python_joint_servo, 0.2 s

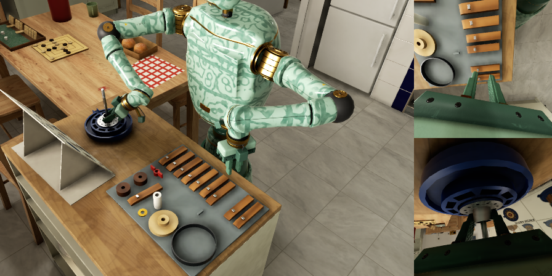R joints 94 30 -125 114 88 -124 10, 464 -261 64, 46 -61 -65, 79 61 -1, 38. L joints 120 77 -116 119 -118 103 -100, 382 370 180, 0 -1 -100, -95 32 0, 24. Torso joints 379. Base. Camera 1035 870 1033, -54 -52 -66, -71 70 4
right.servo_j([1.646, 0.516, -2.184, 1.981, 1.532, -2.158, 0.172])
right.gripper.move(0.038)
left.servo_j([2.086, 1.336, -2.019, 2.082, -2.060, 1.800, -1.741])
left.gripper.move(0.024)
torso.move(0.379)
base.move(0.000, 0.000, 0.000)

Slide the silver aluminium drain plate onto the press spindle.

right.servo_j([1.633, 0.514, -2.187, 1.973, 1.516, -2.151, 0.172])
right.gripper.move(0.028)
